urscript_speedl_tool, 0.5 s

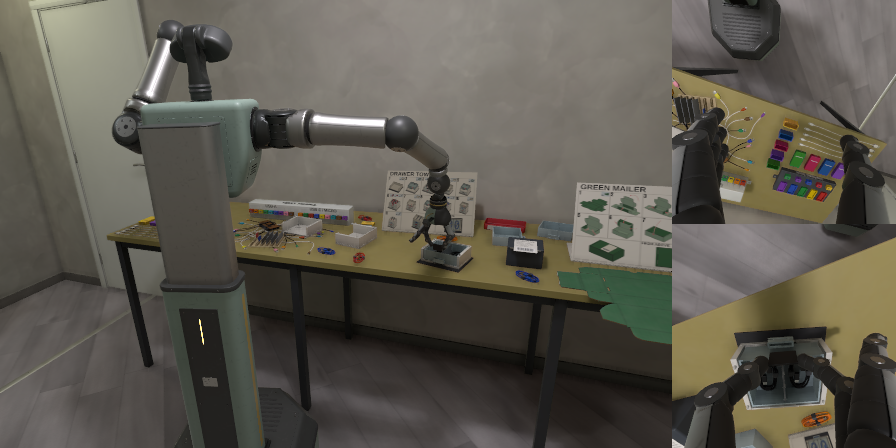R 346 565 1385, 4 100 9, -80 -2 60, 31, tips 0 -26 145, 23 92 138, 0 22 147, -23 92 138. L -690 322 1638, -1 100 0, -99 -1 10, 126, tips 0 76 145, 23 -74 147, 0 -74 147, -23 -74 147. Base. Camera 659, -1 32 95, 100 4 0

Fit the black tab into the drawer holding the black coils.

speedl(in_tool([0.001, -0.003, 0.000, 0.00, 0.00, 0.00]), a=5) # right
rq_move(223) # right
set_thumb([0.000, 0.000, 0.000]) # right
set_index([0.000, 0.000, 0.000]) # right
set_middle([0.000, 0.000, 0.000]) # right
set_ring([0.000, 0.000, 0.000]) # right
speedl(in_tool([0.000, 0.000, 0.000, 0.00, 0.00, 0.00]), a=5) # left
rq_move(0) # left
set_thumb([0.000, 0.000, 0.000]) # left
set_index([0.000, 0.000, 0.000]) # left
set_middle([0.000, 0.000, 0.000]) # left
set_ring([0.000, 0.000, 0.000]) # left
set_base([0.000, 0.000, 0.000])
